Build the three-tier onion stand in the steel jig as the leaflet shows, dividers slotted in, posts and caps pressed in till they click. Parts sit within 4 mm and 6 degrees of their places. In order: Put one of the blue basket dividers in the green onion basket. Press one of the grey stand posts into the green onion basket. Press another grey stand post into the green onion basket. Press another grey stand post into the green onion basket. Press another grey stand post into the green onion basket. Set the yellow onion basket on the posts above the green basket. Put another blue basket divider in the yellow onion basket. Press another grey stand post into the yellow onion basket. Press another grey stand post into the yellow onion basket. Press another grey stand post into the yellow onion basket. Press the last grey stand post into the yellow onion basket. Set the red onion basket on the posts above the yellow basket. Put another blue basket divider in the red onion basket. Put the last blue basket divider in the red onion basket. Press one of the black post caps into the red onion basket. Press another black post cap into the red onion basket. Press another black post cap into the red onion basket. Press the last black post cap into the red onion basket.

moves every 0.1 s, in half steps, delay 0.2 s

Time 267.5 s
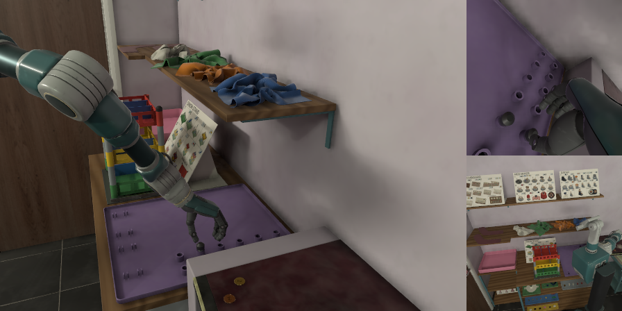C523 R483649455505599489592500539041t515519625i521575625m504575625r487575622l472577609e431534409

R499506490
R499500498
hold
hold
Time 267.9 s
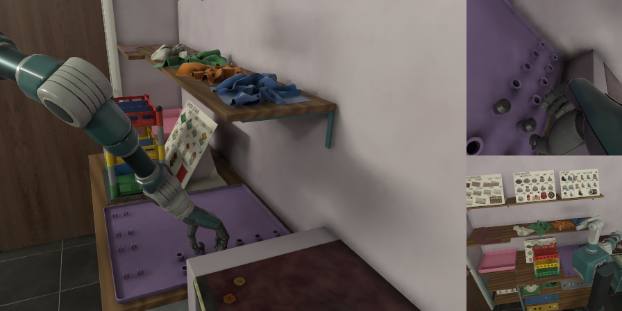C523 R484653451505599489592500539041t515519625i521575625m504575625r487575622l472577609e430537409

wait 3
R497496500
hold
R497496500
hold
hold
R494514500t500504500i500497500m500497500r500497500l500498500
R493530498501502502500t500506500i500495500m500495500r500495500l500496500
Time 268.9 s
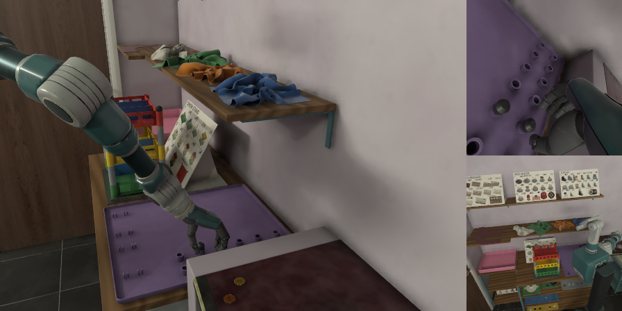C523 R484653451505599489592500539041t515519625i521575625m504575625r487575622l472577609e430537409

R494540500t500506500i500495500m500495500r500495500l500496500
R496534501500500500500t500505500i500495500m500495500r500495500l500496500
R497520500t500505500i500495500m500495500r500495500l500495500
R497506500t500505500i500495500m500495500r500495500l500495500
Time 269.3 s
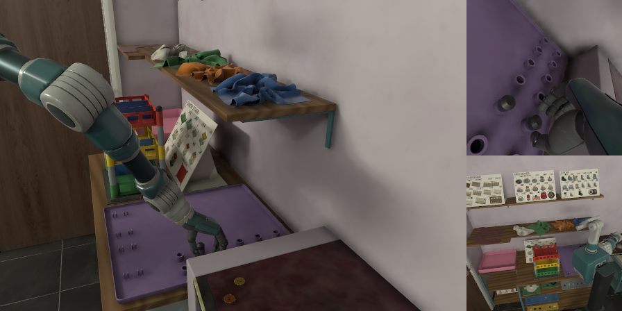C523 R483658451504599489592500538031t515524625i521570625m504570625r487571622l472573609e430540411

Rt500505500i500495500m500495500r500495500l500495500
Rt500505500i500495500m500495500r500495500l500494500
Rt500500499i500499500m500495500r500495500l500494500
Rm500495500r500495500l500494500
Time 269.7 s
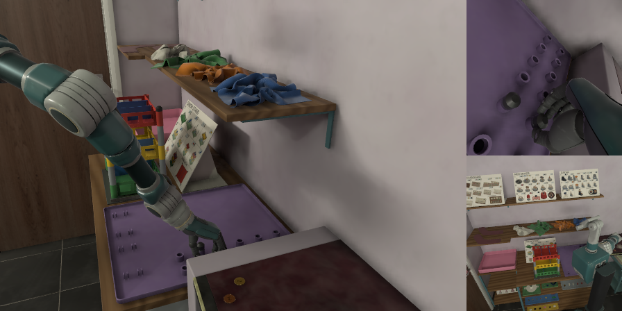C523 R483661451504599489592500538021t515529625i521565626m504565625r488565622l472568609e430543413

Rt501508498i500495499m500499499r500495500l500495500
R497494500t501516496i500492497m500499498
R497476500i500492498
R497458500m500497499
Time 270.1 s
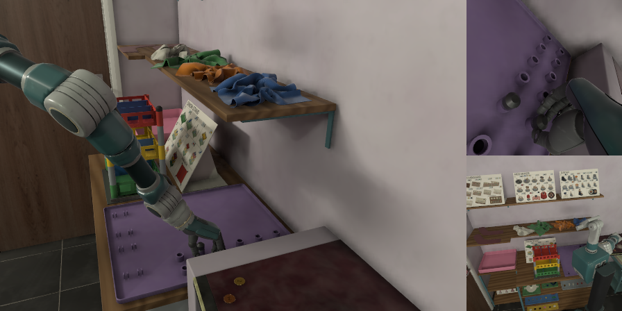C523 R483661451505599489592500538019t515528624i521564626m504561626r487559622l472560609e430543413

R497448500t501512497m500496499
R496452501
R497468500t502512497i499491497m501495498
R497486500t502513496
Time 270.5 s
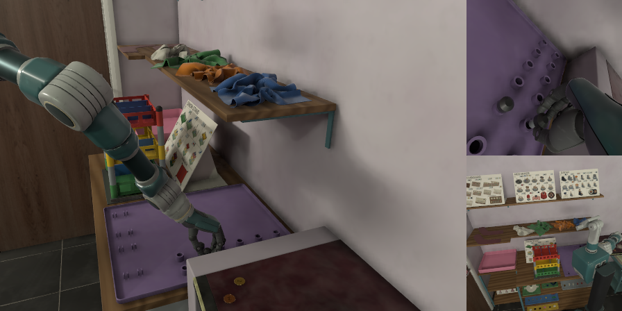C523 R483654451505599489592500538017t515532624i522564626m504563625r488557622l472559609e430538409

hold
Rt502514496i499491497
R496496501i499490497
R486486515500498500500
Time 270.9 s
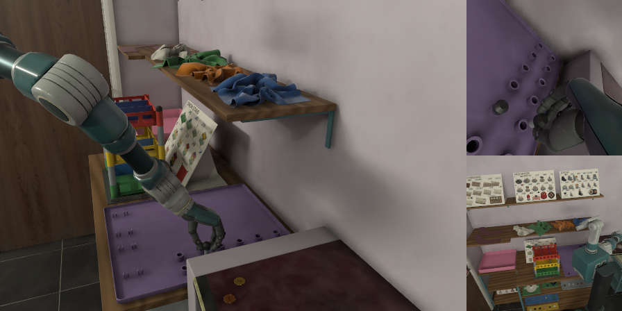C523 R483650451505599489592500538017t515532624i522564626m504563625r488557622l472559609e429535407

R475474530500496500500t502515495
R461458550500494500500m500495498e500478494
R449446563500490500500e502476496
R443438571500488500500t502515495i499489497
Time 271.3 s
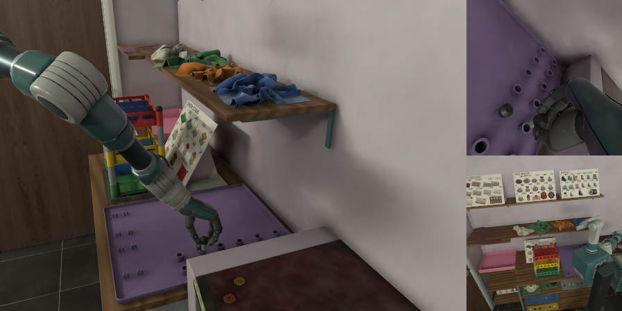C523 R480647455505599489592500540017t515532624i521564626m504563625r488557622l472559609e429534406

R440436571500488500500t502516495
R441434573500488500500
R443434574500486500500i499488496
R443434574500486500500
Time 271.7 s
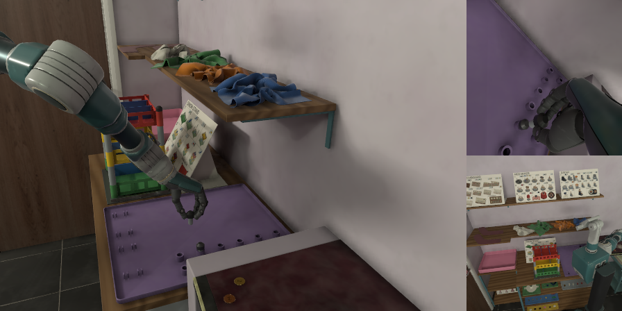C523 R469635469506599490588500547016t515532624i521564626m504563625r488557622l472559609e429529404

R441432573503486500500
R441432573503486500500e509486513
R441434573500484500500e515482524
R443434574500484500500
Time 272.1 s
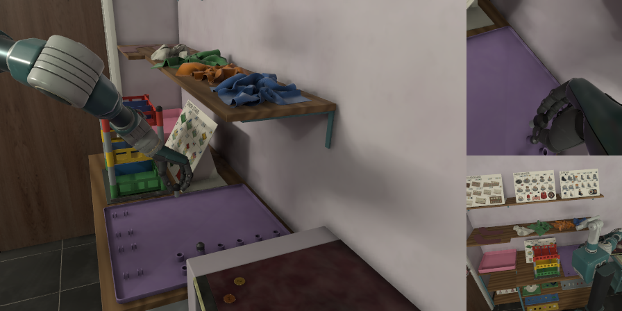C523 R458621484507599491583499555016t515532624i521564626m504563625r488557622l472559609e429527405

R443434574500484500500
R443434574500484500500
R443432574500484500500
R443434574501484502500
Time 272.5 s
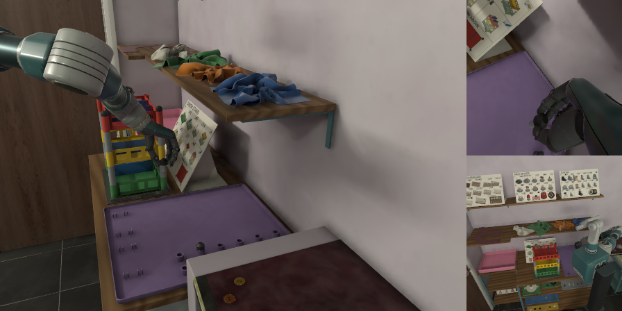C523 R447608499508599492576499564016t515532624i521564626m504563625r488557622l472559609e433524411

R441436575501484502500e522478558
R440438577502484499500e520474562
R440438577502484499500e518472572
R440440577500484500500
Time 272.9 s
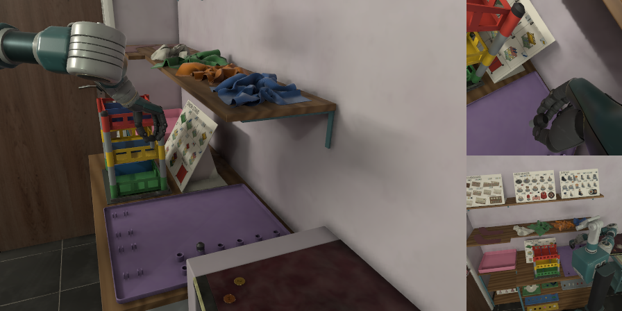C523 R436595514509599494569499573016t515532624i521564626m504563625r488557622l472559609e437521422

R438442578500484500500
R438446581501484502500
R436450582503484500500e501472587
R435456584503486500500e495470595
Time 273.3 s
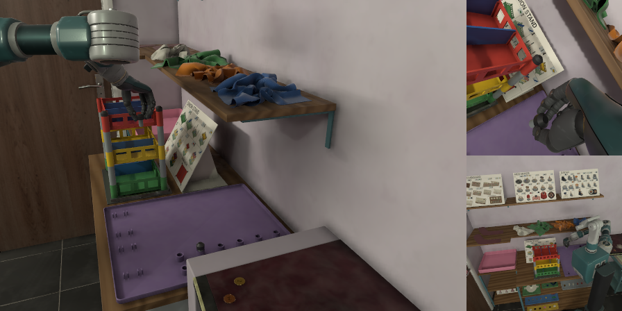C523 R424583530510599495560498580016t515532624i521564626m504563625r488557622l472559609e440516438

R432462583502486499500
R431468585500486500500
R430474587500486500500
R430480587503486500500e472486596
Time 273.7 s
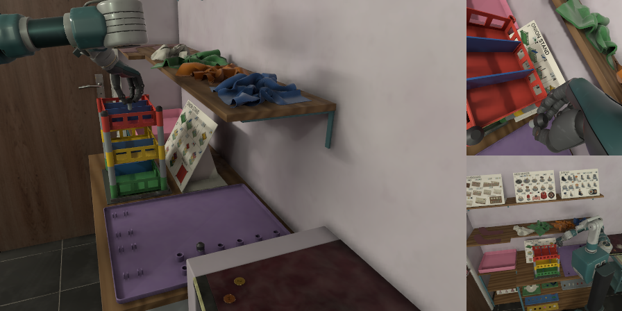C523 R411574548510599497551497586016t515532624i521564626m504563625r488557622l472559609e440510457

R429486589503488500500e468490594
R428492587503488500500e461500595
R428498587500488500500e455510595
R428504587500492500500e451510590
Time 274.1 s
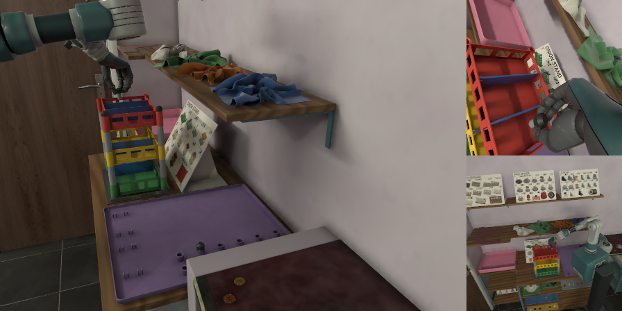C523 R397571566510599499543497590016t515532624i521564626m504563625r488557622l472559609e434508478

R428508587503494500500e444510588
R428512587
R428516584
R429518583500500500500e430536577
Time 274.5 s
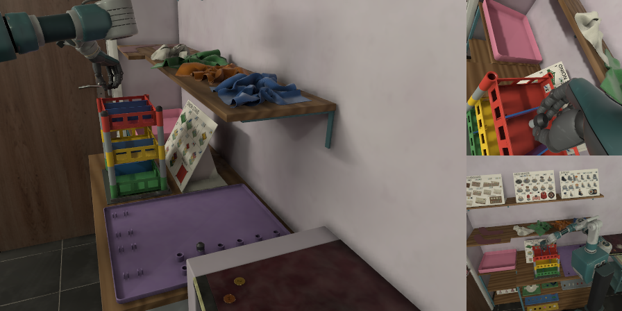C523 R383572584510599499538497592016t515532624i521564626m504563625r488557622l472559609e424509497

R434520579e431564571
R446518563e441568551
R463514543e458560531
R480510520e478542514
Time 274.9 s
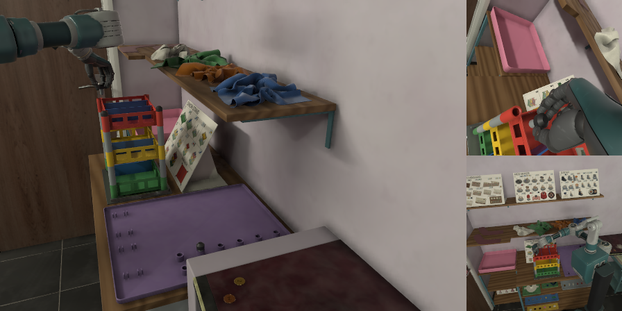C523 R369575601510599499538497592016t515532624i521564626m504563625r488557622l472559609e410517513

Re490526506
Rt501515495m500494497
hold
R500498500
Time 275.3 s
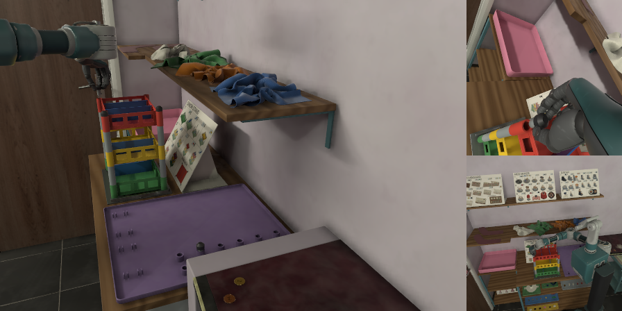C523 R366577605511599499538497592016t515532624i521564626m504563625r488557622l472559609e404525517

hold
R499500498t502519494i499487496
R497504497501500502500t502523492i499485495m501493498
R497508497504500502500t503524492i499484495
R497516497
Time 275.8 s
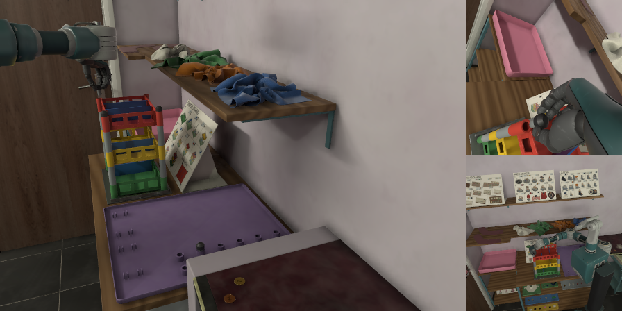C523 R366577605510599500538496592016t515531624i521563625m503562625r488557622l472559609e404526517

R497522497m501492497
R496528498
R497530500
R499528498
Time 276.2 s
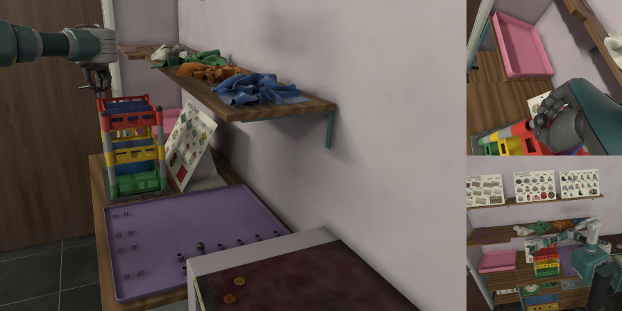C523 R366580605510600501538495592016t515532624i521564626m504563625r488557622l472559609e405528516

R499524498e497526497
R500516497
hold
hold
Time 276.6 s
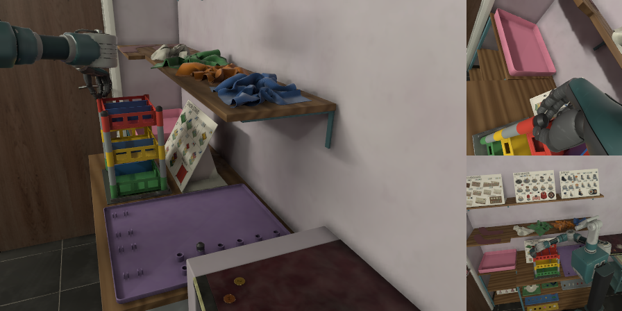C523 R365586605510600501538495592016t515532624i521564626m504562625r488557622l472559609e404532516

R499516498t503526490i500482493m500491496
R499526498t503529488i500480492
R499532498m500490496
R500536500t504531486i498482494m501492497e496532495
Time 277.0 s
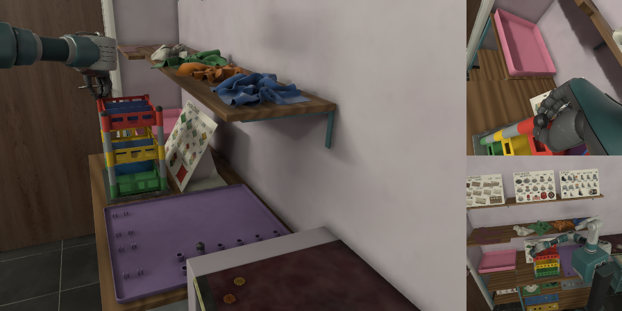C523 R365586605510600502538495592016t515532624i521563626m504562625r488557622l472559609e404533516

R500536500e496536495
R500532500e496534495
R501520502
R501506502
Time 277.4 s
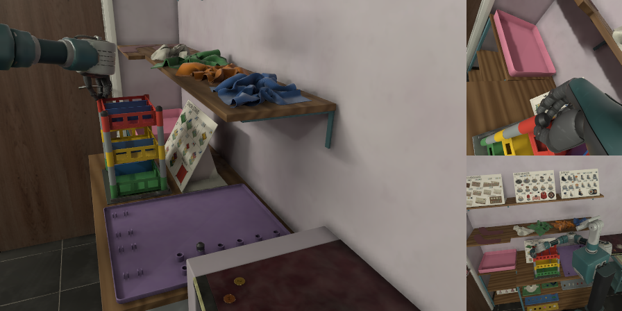C523 R365587605510599503538493592015t514534623i522564626m504563625r488557622l472559609e403536516

R501498502
R500490500
hold
hold
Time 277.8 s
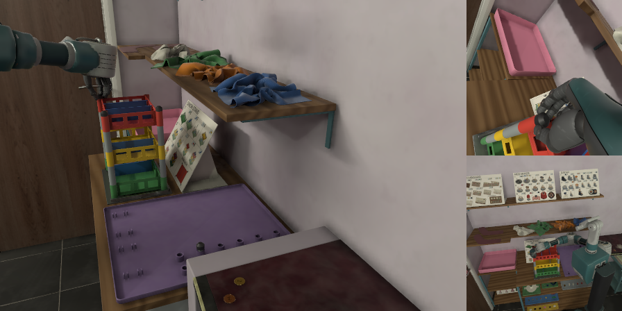C523 R365586605510600502538495592015t514534623i521564626m504563625r488557622l472559609e403537516

R497494497
hold
Rt503523491i499485495m501492497
R499504498t501508498i500495499m500497499
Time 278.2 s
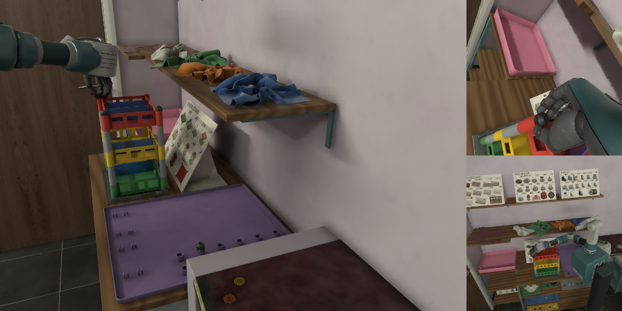C523 R365586605510600501538495592015t514534623i521564626m504563625r488557622l472559609e404537516

R499510498t500499500i500501500m500501500r500501500l500501500
R499510498t500499500r500502500l500502500
Rt500499500i499502500m500502500r500503500l500503500
Rt500498500i500502500m500503500r500503500l500503500
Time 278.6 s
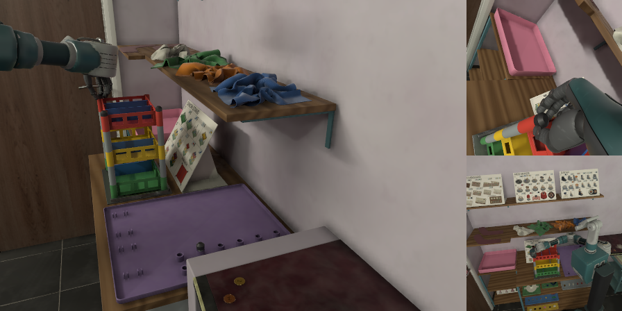C523 R365586605510600502538495592017t515532624i522565626m504564626r488557622l472559609e404537516

R499498498t500494500i500505500m500506500r500507500l500507500
R497480497t500487500i500509499m500510500r500515500l500512500
R500464494500502500500t500489500i500507499m500507500
R509468486t500494500l500510500
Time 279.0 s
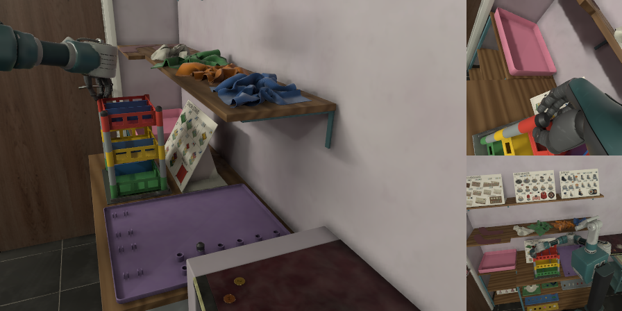C523 R366587606510600501538495592024t514529624i522568626m504567626r487561622l472563609e403537516

R522482473500506500500
R541488453501510502500i499499500e545494466
R558486436503516503500e560494450
R569482421503518503500e566494439
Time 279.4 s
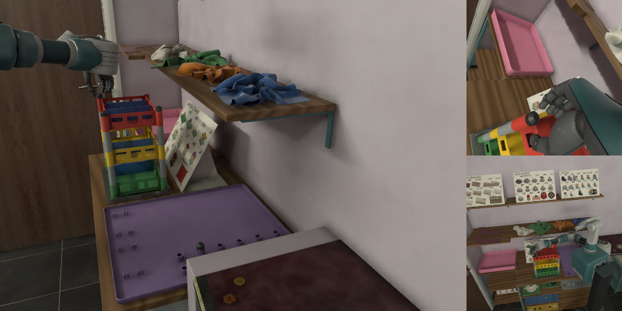C523 R368581603510600501540495592040t514519624i522575625m504574626r487574622l472576610e406535514

R571482414503520503500t501500500e567500428
R572484413503522503500e562498428
R570488413501524502500
R568490411501524502500
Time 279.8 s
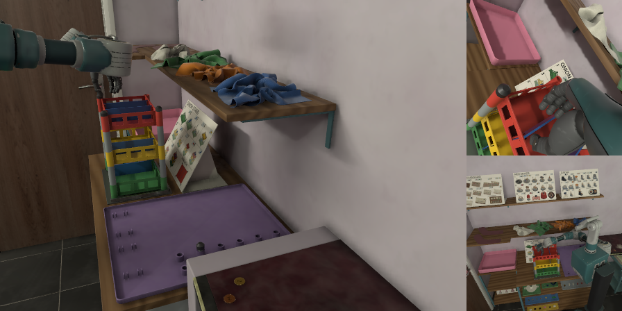C523 R381578589508600503551494586040t515519624i521574625m504574626r487575622l472577610e419534502

R568492411503524503500
R567500410503526503500e543504412
R563506408503526503500e537502409
R560510408503526503500e532506406
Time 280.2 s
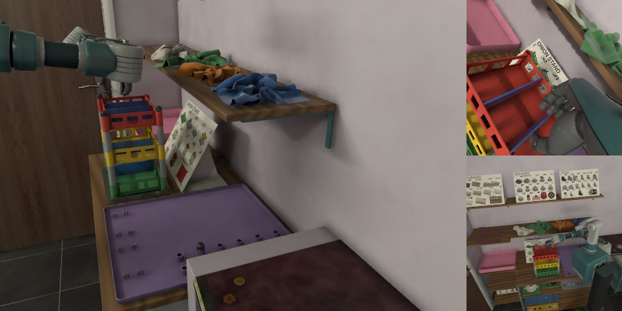C523 R396576571506600504564493576040t515519624i521574625m504574626r487575622l472577610e430535486

R560516408503528503500e526510403
R557526407503528503500e519514401
R554534410503528503500e512514402
R553542411503528503500e507514401
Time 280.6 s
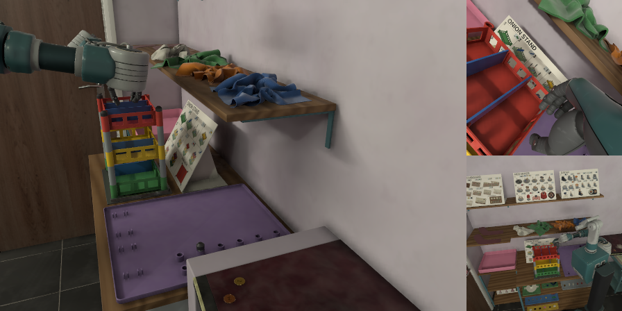C523 R407578554505600505576493565040t515519624i521574625m504574626r487575622l472577610e437536466

R553546414503528503500
R551552416503528503500
R549556420503526503500
R551560421503526503500
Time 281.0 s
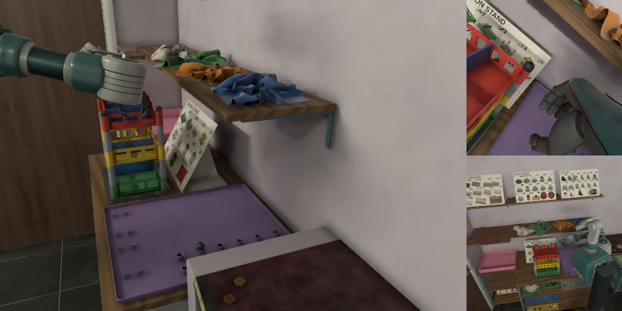C523 R421586533503600507589494546040t515519624i521574625m504574626r487575622l472577610e439539446

R549564423503526503500e484498418
R550566424503526503500
R550566427504526502500
R552566428504526502500
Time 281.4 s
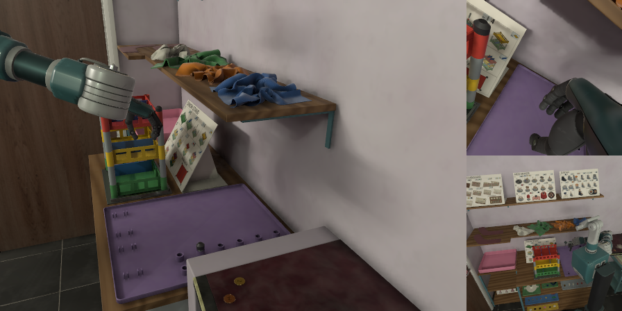C523 R430597519502600509595495531040t515519624i521574625m504574626r487575622l472577610e436541428

R553566430503526503500
R553566430503524503500
R554566431503522503500
R556566430504522502500
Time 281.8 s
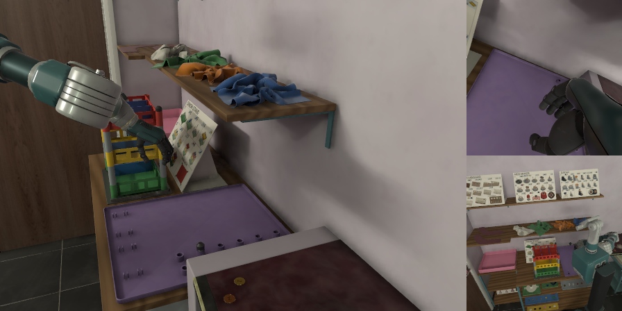C523 R443612502501599511599497510040t515519624i521574625m504574626r487575622l472577610e432541416

R557566432503520500500e489494475
R557566432501518502500
R557566434501514502500
R558566433501510502500
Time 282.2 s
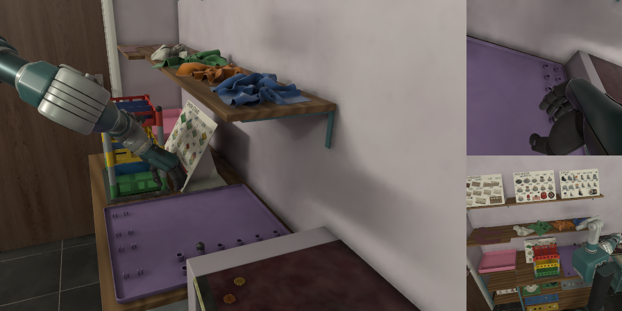C523 R455626488501599513600499495040t515519624i521574625m504574626r487575622l472577610e429541409

R560566435
R558564436
R555562441
R543550455
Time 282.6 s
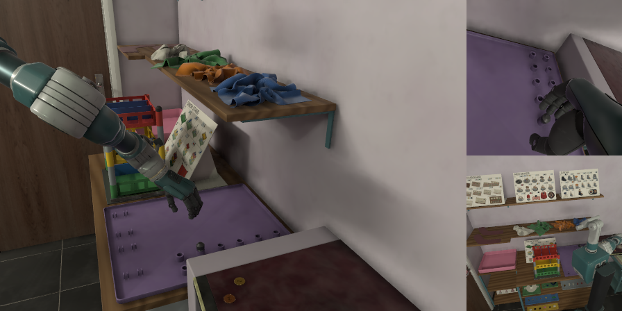C523 R467640474501599514599501488040t515519624i521574625m504574626r487575622l472577610e427542406

R527538471
R511520485
R503506495e504502507
R499500498e503496503
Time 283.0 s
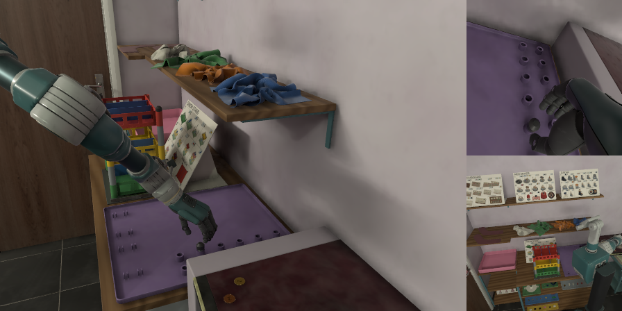C523 R477651465501599514599501488040t515519624i521574625m504574626r487575622l472577610e427545407

Re501498502
hold
hold
R500514503t500502500i500497500m500496499r500497500l500498500
